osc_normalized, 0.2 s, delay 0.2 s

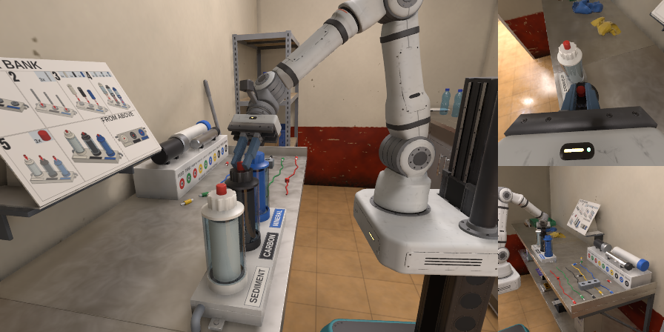R 506 243 234, 27 72 -64, 93 -36 -1, 16. Base. Camera 431 832 413, 9 -95 -30, -100 -9 -3

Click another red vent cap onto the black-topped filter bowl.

[0.000, 0.000, 0.000, 0.000, 0.000, 0.000, 0.99, 0.000, 0.000, 0.000]
